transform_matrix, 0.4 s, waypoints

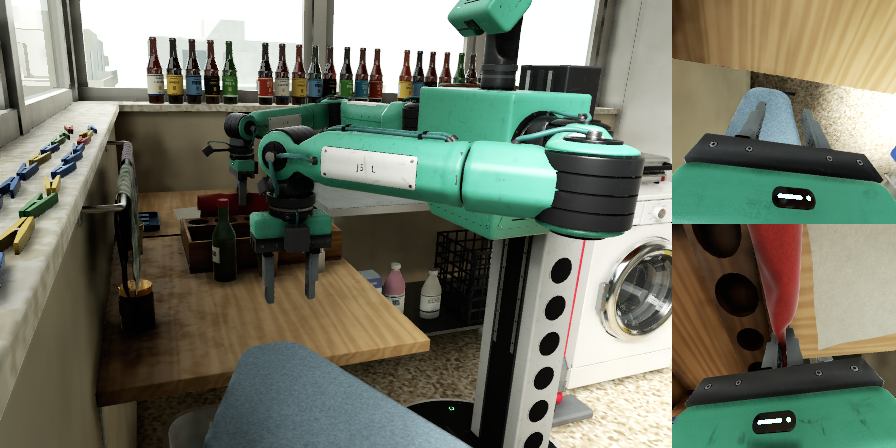R 499 -502 89, 1 0 -100, 1 -100 0, 7. L 600 242 132, 0 0 -100, -100 7 0, 51. Camera 828 925 450, -38 -88 -28, -92 39 3
right matrix: 1.000 0.013 0.005 0.499 0.013 -1.000 -0.003 -0.502 0.005 0.003 -1.000 0.089; gripper: 0.007
left matrix: -0.072 -0.997 0.003 0.600 -0.997 0.072 -0.002 0.242 0.002 -0.003 -1.000 0.132; gripper: 0.051

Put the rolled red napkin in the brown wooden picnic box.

right matrix: 1.000 0.014 0.006 0.505 0.014 -1.000 -0.002 -0.400 0.006 0.002 -1.000 0.075; gripper: 0.006
left matrix: -0.072 -0.997 0.004 0.600 -0.997 0.072 -0.004 0.242 0.004 -0.004 -1.000 0.132
